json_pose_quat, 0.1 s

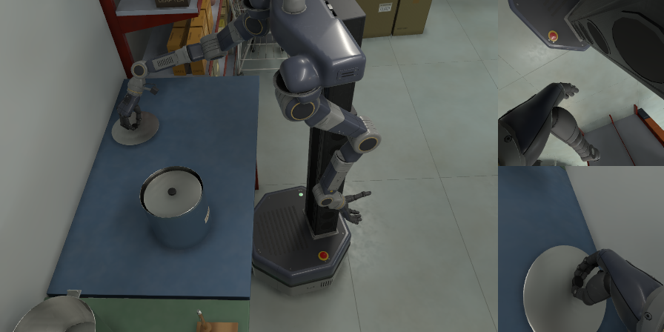R 626 -300 845, 3 2 -100, 80 60 3, 19, tips 16 28 124, 24 61 125, 7 62 125, -10 40 64, -21 39 57. L -209 193 646, -98 -1 -19, -19 0 98, 96, tips 15 21 118, 21 -115 119, 4 -115 120, -13 -116 117, -28 -113 96. Base. Camera 342 1041 2051, -8 -63 -77, -98 21 -7
{"right": {"position": [0.626, -0.300, 0.845], "rotation": [0.009, 0.445, 0.895, 0.014], "gripper": 0.019, "thumb": [0.016, 0.028, 0.124], "index": [0.024, 0.061, 0.125], "middle": [0.007, 0.062, 0.125], "ring": [-0.010, 0.040, 0.064], "little": [-0.021, 0.039, 0.057]}, "left": {"position": [-0.209, 0.193, 0.646], "rotation": [0.451, 0.547, -0.544, -0.449], "gripper": 0.096, "thumb": [0.015, 0.021, 0.118], "index": [0.021, -0.115, 0.119], "middle": [0.004, -0.115, 0.120], "ring": [-0.013, -0.116, 0.117], "little": [-0.028, -0.113, 0.096]}, "base": [0.000, 0.000, 0.000]}

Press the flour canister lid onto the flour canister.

{"right": {"position": [0.626, -0.299, 0.846], "gripper": 0.003, "thumb": [0.016, 0.046, 0.119], "index": [0.022, 0.051, 0.122], "middle": [0.006, 0.052, 0.121], "ring": [-0.010, 0.040, 0.061], "little": [-0.020, 0.040, 0.054]}, "left": {"rotation": [0.451, 0.547, -0.544, -0.448], "middle": [0.004, -0.116, 0.121], "ring": [-0.013, -0.115, 0.116]}}
